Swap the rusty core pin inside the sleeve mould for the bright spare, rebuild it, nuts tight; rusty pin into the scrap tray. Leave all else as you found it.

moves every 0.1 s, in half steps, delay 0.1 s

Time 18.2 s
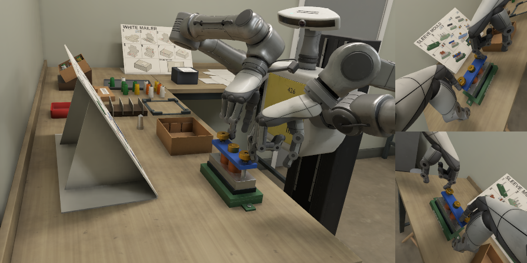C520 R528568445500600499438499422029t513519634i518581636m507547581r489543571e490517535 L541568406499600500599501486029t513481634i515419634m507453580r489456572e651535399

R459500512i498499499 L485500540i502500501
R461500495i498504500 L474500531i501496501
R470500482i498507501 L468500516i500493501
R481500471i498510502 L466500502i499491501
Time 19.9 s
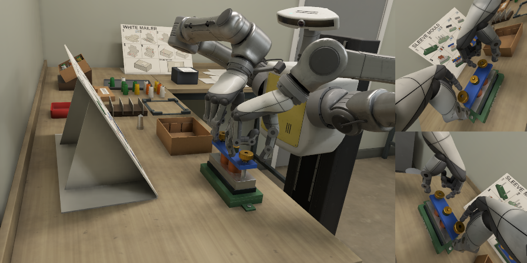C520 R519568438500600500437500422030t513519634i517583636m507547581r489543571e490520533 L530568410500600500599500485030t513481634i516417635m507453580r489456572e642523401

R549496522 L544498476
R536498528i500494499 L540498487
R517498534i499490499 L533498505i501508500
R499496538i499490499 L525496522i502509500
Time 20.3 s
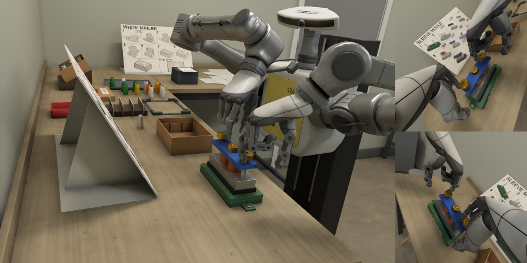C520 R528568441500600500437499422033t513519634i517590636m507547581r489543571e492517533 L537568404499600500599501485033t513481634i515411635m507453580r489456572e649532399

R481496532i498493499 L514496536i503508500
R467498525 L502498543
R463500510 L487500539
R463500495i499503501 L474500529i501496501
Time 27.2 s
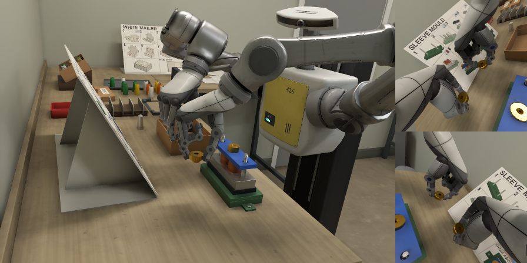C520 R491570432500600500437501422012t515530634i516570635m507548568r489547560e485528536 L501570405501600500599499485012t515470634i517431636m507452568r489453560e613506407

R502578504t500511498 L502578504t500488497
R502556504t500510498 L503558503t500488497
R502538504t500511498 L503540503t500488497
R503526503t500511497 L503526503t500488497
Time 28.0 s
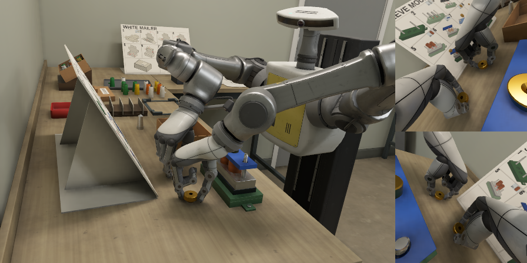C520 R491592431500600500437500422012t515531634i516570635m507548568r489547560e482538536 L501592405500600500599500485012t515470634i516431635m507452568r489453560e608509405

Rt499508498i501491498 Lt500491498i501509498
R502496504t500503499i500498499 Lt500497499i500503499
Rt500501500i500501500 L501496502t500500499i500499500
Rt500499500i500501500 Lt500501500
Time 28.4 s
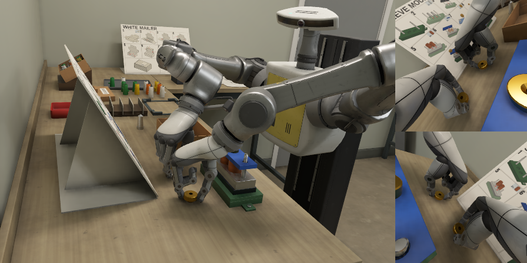C520 R491592431500600500437500422014t515530634i516570635m507548568r489547560e482538536 L501592405500600500599500485014t515471634i516431635m507452568r489453560e608509405

R501494502i500501500 L502494504i500499500
R501482502t500499500i500501500 L502482504t500501500
R502468504t500497500i500503500 L502464504t500502500i500497500
R502444504t499494500i500506500m500499504r500499503 L502438504t499505500i500493500m500500502r500502503
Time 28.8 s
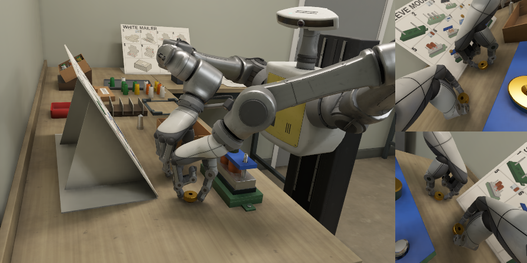C520 R491589431500600500437500422016t515528634i516572636m507548568r489547560e482536536 L501589405500600500599500485016t515473634i516429636m507452568r489453560e609509405

R502424504t499496500m500499506r500497506 L502418504m500503505r500503507
R504408509m500500506r500497507 L503410503t500502500m500502508r500503507
R507404516m500500507r500498507 L502414504m500501508r500501506
R517412534m500500506 L500432504m500499506r500500504
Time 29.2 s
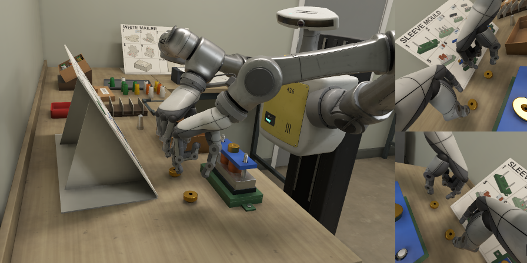C520 R491575432500600500437500422023t514524634i516578636m507548573r489544566e484529537 L501574405500600500599500485022t514477634i516423636m507454573r489456567e612507406

R526428554m500500502r500500503 L500454504m500500502r500500503
R537452573m500500502e483476545 L502476504m500499502
R543472586e477486552
R545488592e479484555
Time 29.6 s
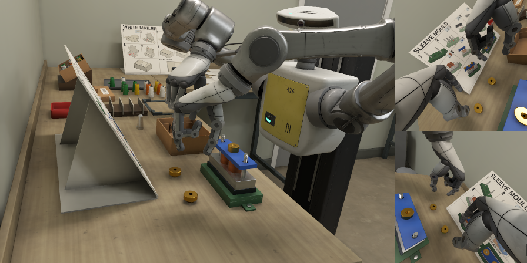C520 R498559445500600499437499422023t514524634i516578636m507547579r489543571e481519548 L501564405500600500599500485023t514477634i516422636m507453579r489456571e613505407

R547494591
R544496585 L501498502
R540496574
R530498557
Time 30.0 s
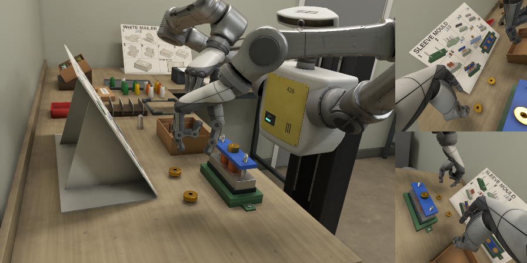C520 R507558463499600499437498422023t514524634i516578636m507547580r489543571e478515559 L501564405500600500599500485023t514477634i516422636m507453580r489456571e613505407

R519500538
R511500519
hold
hold
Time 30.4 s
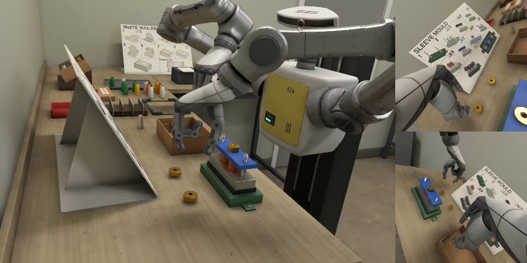C520 R511558470500600499437499422023t514524634i516578636m507547580r489543571e478515562 L501564405500600500599500485023t514477634i516422636m507453580r489456571e613505407

hold
Lt500501500i500498500m499500501
Lt499508502i501490502m499499513
Lt497520502i502479502m498488535
Lt496527499i505475500m498457549
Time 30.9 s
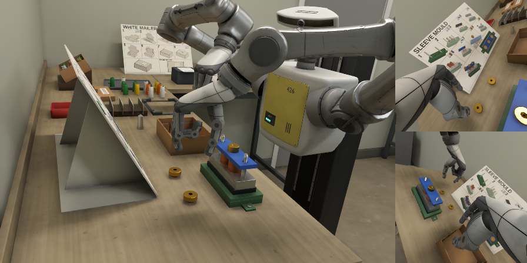C520 R511558470500600500437500422023t514524634i516578636m507547580r489543571e478515562 L501564405500600500599500485039t512486636i517410638m506452598r489456571e613505407

Lt496524497i508480498m499444539
Li507487497m502453517
Lm502473502
hold
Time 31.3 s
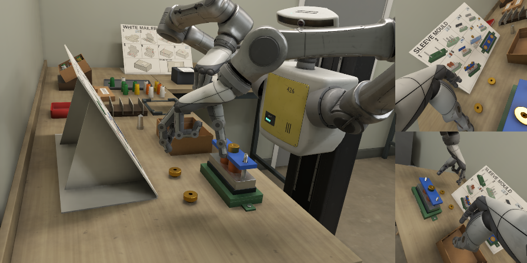C520 R511558470500600500437500422023t514524634i516578636m507547580r489543571e478515562 L501564405500600500599500485102t509510633i525391636m506392636r489456571e613505407

hold
Rt500499500i500502500m499500501
Rt499492502i501510502m499501513
Rt497480502i502521502m498512535
Rt496472500i505525500m499543550
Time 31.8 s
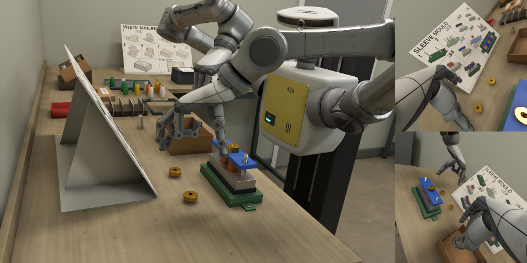C520 R511558470500600500437500422027t514521635i517582636m506547584r489543571e478515562 L501564405500600500599500485104t509510633i525391636m506387635r489456571e613505407

Rt496476497i508520498m500556538
Ri507513497m502545516
Rm502527502
Rm501512500
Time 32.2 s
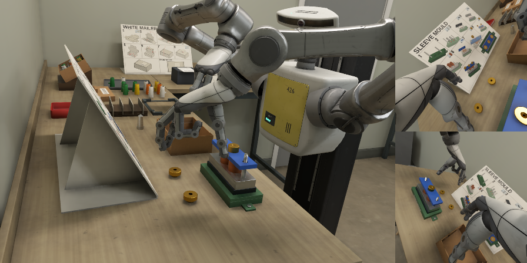C520 R511558470500600500437500422100t509491633i525610636m506604635r489543571e478515562 L501564405500600500599500485104t509510633i525391636m506387635r489456571e613505407

hold
Rt501504500i500500499m500492500 L504492505500498500500t501494501i500500499m500504500
R500496504t501507500i500497499m500488500 L508482508500496500500t501491501i500503500m500507500
R500494504t501509500i500494499m500488500 L515480515500492500500t502489500i500506499m500510500
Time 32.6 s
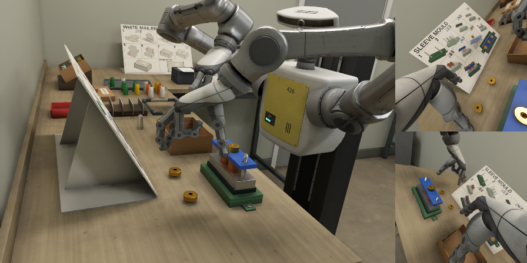C520 R511558470500600500437500422098t509493633i525607637m507607635r489543571e478515562 L501563405500600500599500486098t509506634i525394637m506390635r489456571e614505408

Rt502510500i500494499m500490500 L524488524500484500500t502490500i501504498m500510500
Rt502510500i500493499m500490500 L530496528500480500500t502490500i501503498m500511500e532502499
Rt502510500i500492500m500490500 L533500531500478500500t502490500i500504499m500511500
Rt502510501i500490500m500490500 L536500532500476500500t502490500i500507500m501511500
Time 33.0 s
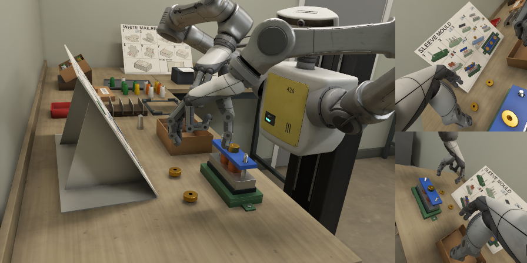C520 R511557470500600500437500422077t511504633i525600635m507594635r489543571e478514562 L506561409500600500600500496078t511495634i526400635m506402635r489456571e619504408

Rt502511501i500490500m500490500 L536500532500476500500t501496500i500510500m501505500
Rt502511500i500489500m500495500 L536500532500478500500t501497500i500510500m500505500
Rt501508500i500490500m500495500 L536500532499478498500t500498500i500505500
Rt500505499i500497500m500495499r500500499 L536500532499478498500t500501500i500501500m500501500
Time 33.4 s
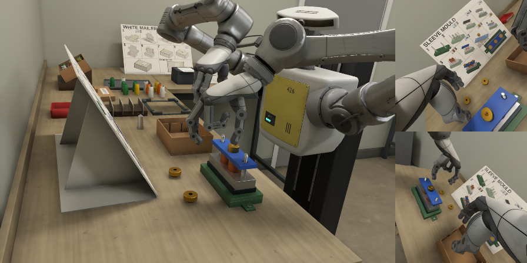C520 R511557470500600500437500422051t513517634i525586635m507583635r489543571e478514562 L514562415499600500599501514059t513486634i526410635m507411635r489456571e627506407

Rt500498500i501500500m500499500r500500501 L533500531500478500500t500492500i500504500m500504500r500500499
Rt500501500i500498500m500500501r500500501 L533504529500478500500t500499500i500502500m500501500r500500501
Rt500509499i500494499m500496499r500500499 L528512525499482498500t500494500i500504500m500503500r500501500
Rt500501500i500499500m500499500r500500499 L519520518501488497500t500502500i500499500m500499500r500500501
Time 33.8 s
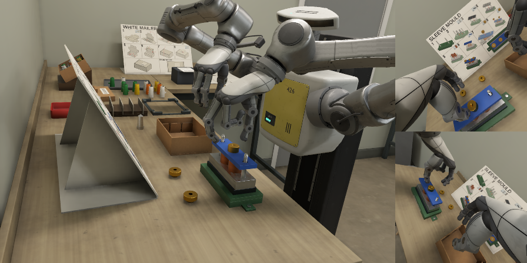C520 R511557470500600500437500422045t514520634i526582635m507580635r489543572e478515562 L521562422499600500595501531050t513482634i526415635m507415635r489456571e633508407

Rt500499500i501500500m500501500 L509526509i500499500
Ri500501501r500500501 L502530505i500499500
L502526504
L502520504
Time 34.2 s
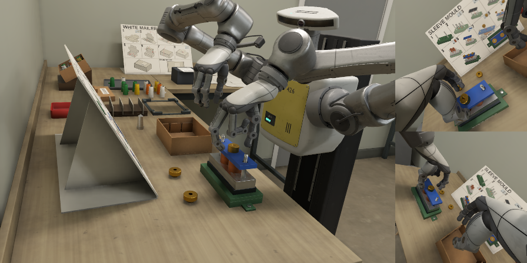C520 R511557470500600500437500422041t514523634i526580635m507579635r489543571e478515562 L523568424500600500593500536053t513483634i526414635m507415635r489457572e633509406

L501516502
L501510502
hold
hold
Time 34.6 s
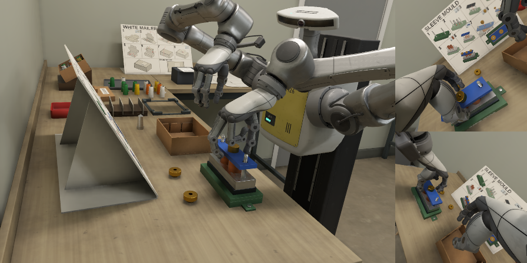C520 R511557470500600500437500422041t514522634i525580636m507579635r489543571e478514562 L523572424500600500593500536053t513484634i526414635m507414635r489456572e632509406

Lt500498500i500502500m500502500
Lt501495500i500505500m500505500
Li500505500
Lt501496500i500505500m500505500
Lt501496500i500505500m500505500
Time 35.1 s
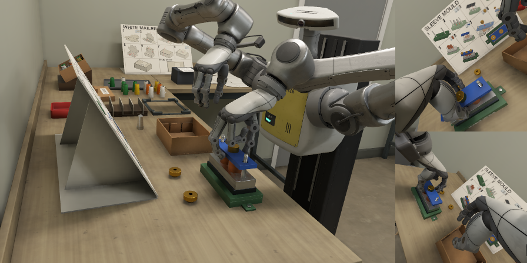C520 R511557470500600500437500422041t514522634i525580636m507579635r489543571e478514562 L523572424500600500593500536044t514479634i526419635m507419635r489456572e632509406

Li500505500m500505500
Lt500501500i500502500m500501500
Lt501490498i499505499m500505498r500500498
Lt502477494i499510497m500510496r500500497
Lt503469491i498515496m499514495r500500497
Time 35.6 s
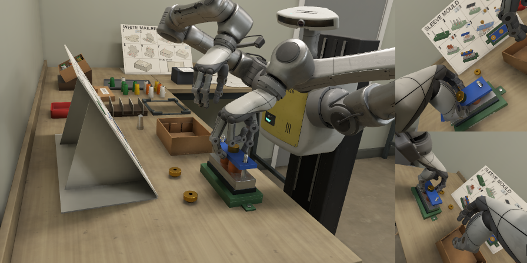C520 R511557470500600500437500422041t514522634i525580636m507579635r489543571e478514562 L523572424500600500593500536037t514476634i526423635m507423635r489456570e632509406

Lt503470491r500500497
Lt503470491i498516496m499515495r500500497
Lt502470491r500500497
Lt502470491r500500497
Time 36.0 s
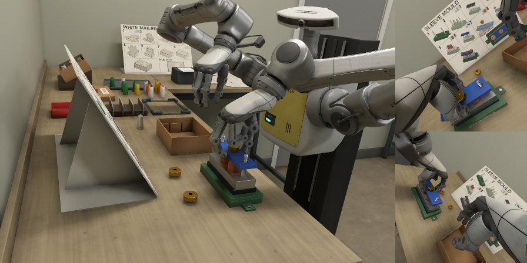C520 R511557470500600500437500422041t514522634i525580636m507579635r489543571e478514562 L523572424500600500593500536036t514476634i525423635m506423635r489456566e632509406

Lt502470491r500499497
Lt502470490r500499497
Lt502470490r500499497
Lt502470491r500499498
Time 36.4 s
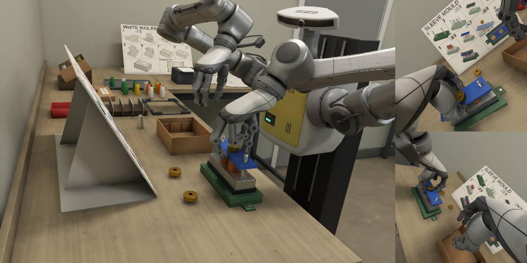C520 R511557470500600500437500422041t514522634i525580636m507579635r489543571e478514562 L523572424500600500593500536036t514476634i525423635m506423635r489455562e632509406

Lt502470491r500499498
Lt502470491r500498499
Lt502470490
L501496502t502470490
L501482502t502470491
L502466504t502470491
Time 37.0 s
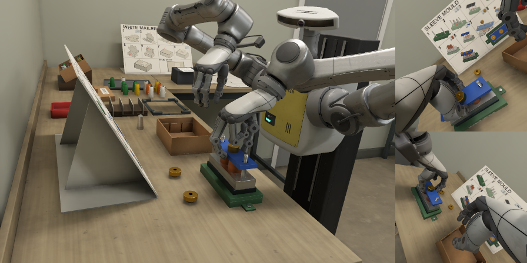C520 R511557470500600500437500422041t514522634i525580636m507579635r489543571e478515562 L523572424500600500593499536036t514476634i525423635m506423635r489453560e632509406

L502450504t501470491
L497440503t501470490
L483452501498500501500t501470490
L463470495t501470490e465470515
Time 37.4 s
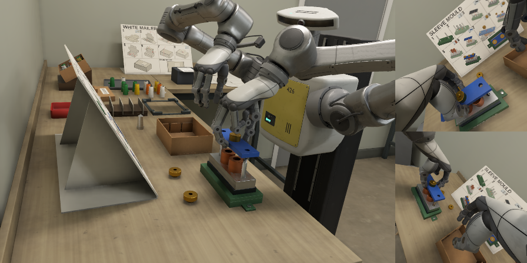C520 R511557470500600500437500422041t514522634i525580636m507579635r489543571e478514562 L523562423500600500593500536036t514476634i525423635m506423635r489453560e632506408

L435486487t501470491
L416494483t501470491
L409502483t501470490
L417512486499502503500t501470490e414486514
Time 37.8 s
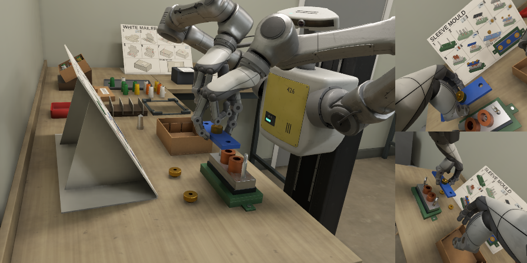C520 R511557470500600500437500422041t514522634i525580636m507579635r489543571e478514562 L507561420501600500593499536036t514476634i525423635m506423635r489453560e616496414

L441536491499502503500t501470490e435514492
L468562492t501470490e454524485
L489580496t501470491
L499584503t500470491
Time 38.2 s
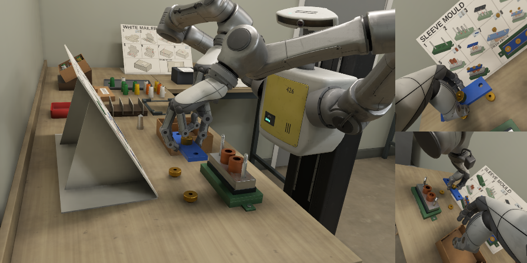C520 R511557470500600500437500422041t514522634i525580636m507579635r489543571e478514562 L496572417501600500594499535036t514475634i525423635m506423635r489453560e605500413

L502568505t500470491
R502498504 L504548505t500470490
L503530503t500470490
L503518503t500470490i499515496
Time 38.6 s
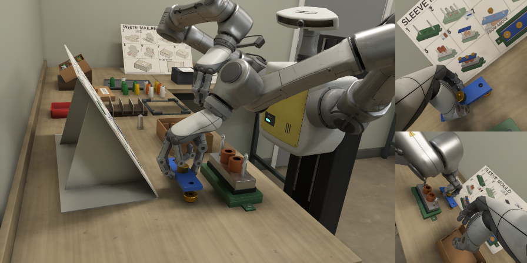C520 R511557470500600500437500422041t514522634i525580636m507580635r489543571e478514562 L496585418500600500594500535036t514476634i525423635m506423635r489453560e602502411

Lt500470490
L501498502t500470490
Lt500470490
Lt500470490
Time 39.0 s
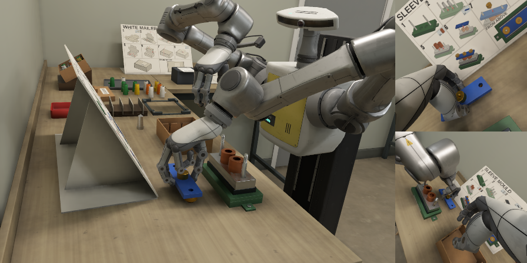C520 R511557470500600500437500422041t514522634i525580636m507579635r489543571e478514562 L496588418500600500594500535036t514476634i526423635m506423635r489453560e601504410

L502498504t499477494i499512498m500511497
Lt500492498i500504499m500504499
L501496502t500501500i500499500m499500500
Lm500499500
Li500499500
Lt500500499i500499500m500499500
L503496503t500502500i500497500m500497500
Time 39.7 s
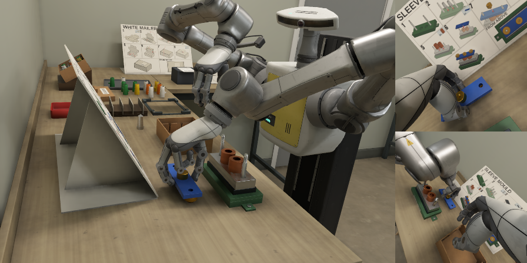C520 R511557470500600500437500422041t514522634i525580636m507580635r489543571e478515562 L496588418500600500594500535041t514478634i526421635m507421635r489453560e601504410

L502482504t499505500i500495500m500495500r500501503
L501464502t499504501r500503506
L501436502t500502500i500499500m500499500r500503507
L502414504t500497500i500502500m500502500r500502508e520486506
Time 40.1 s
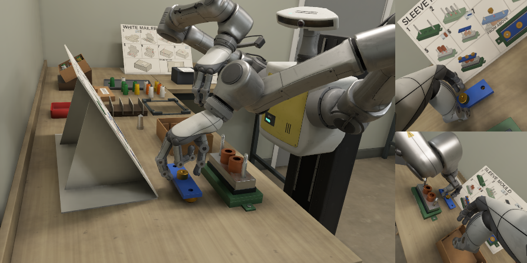C520 R511557470500600500437500422041t514522634i525580636m507580635r489543571e478515562 L496581417500600500594500535050t513482634i526417635m507417635r489456566e604501412

L507408506500502500500i499501500m500501500e523492503
L514418502499506498500t501491499i499503499m500503499r500500501e525492502
L528442503499514498500t500498500i500502500m500502500r500500501
L544470505500522500500t500496500i500503500m500503500r500499500
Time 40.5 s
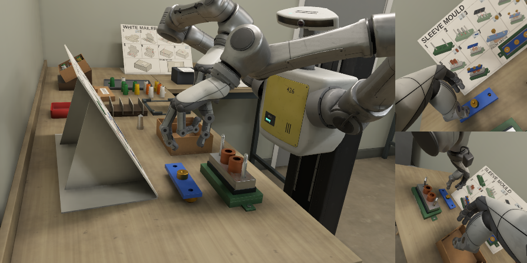C520 R511557470500600500437500422041t514522634i525580636m507580635r489543571e478514562 L499564418500600500595500530040t514476633i525420635m506420635r489457570e611500411

L562488506500530500500t500502501i500499501m500500501r500500501
L570494506500536500500i500500501
L575498506499538498500
L573500507499536498500t500501500i500501500
